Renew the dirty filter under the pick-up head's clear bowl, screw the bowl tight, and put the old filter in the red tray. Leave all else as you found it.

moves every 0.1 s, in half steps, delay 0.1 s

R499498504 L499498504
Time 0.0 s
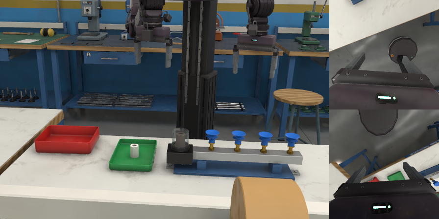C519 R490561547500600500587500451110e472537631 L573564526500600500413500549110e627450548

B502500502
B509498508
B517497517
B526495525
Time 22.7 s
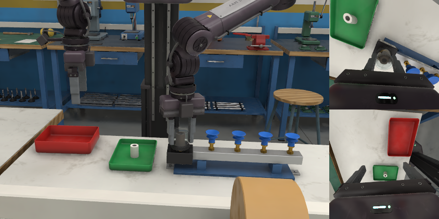C519 R442569478500600500493500600110e384469511 L512597464500600499593500536044e575496491

L499500516500392500500e498524514
L497500516500392500500e496522513
L497500516500390500500e495526515
L496500513500390500500e495528515
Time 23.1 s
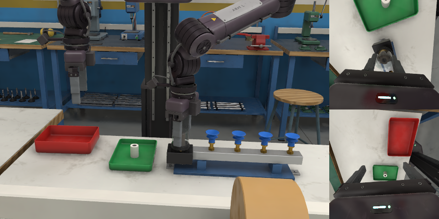C519 R442569478500600500493500600110e384468511 L513597465500600500536500593044e576501495

L494500513500392500500e495526515
L494500511500392500500
L495500509499390502500
L496500507499390502500
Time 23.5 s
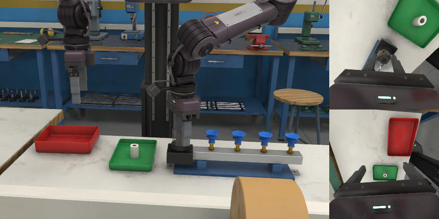C519 R442569478500600500493500600110e384468511 L513597466500600500455500589044e576507498

L496500507500392500500e492510506
L496500505500390500500e493504502
L497500503500390500500e494502498
L499500504500392500500e496504501
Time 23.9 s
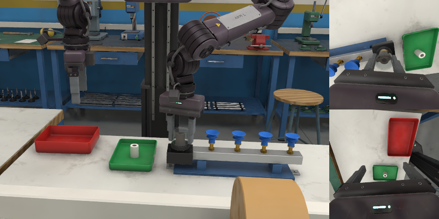C519 R442569479500600500493500600110e384468511 L512596466500600500404500526044e575510501

L499500502500404500500
L501500503500420500500
L503500503498452499500
L503500503500482500500
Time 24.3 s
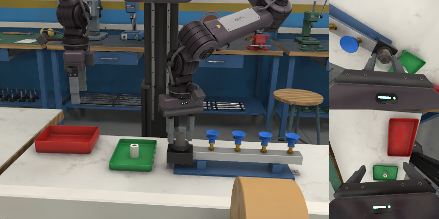C519 R442569478500600500493500600110e384468511 L511596466500600500408500462044e574512502

hold
hold
L506500502500502500511
hold
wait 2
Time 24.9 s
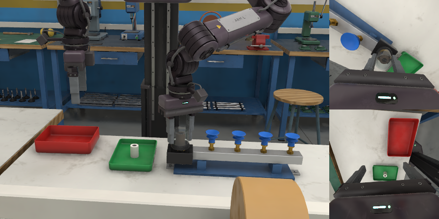C519 R442569478500600500493500600110e384468511 L511596466500600500409500458044e574512503

hold
hold
L499498502498512499500
L499498502498538499500
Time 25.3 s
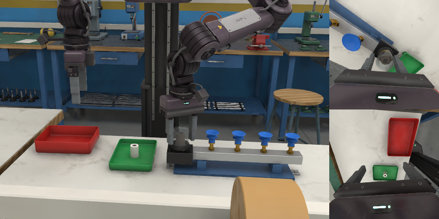C519 R442569478500600500493500600110e384468511 L512597466500600500409500458055e574512503

L499498502500568500500
L499498502500592500500
L501498503500604500500e501474479
L501498503500608500500
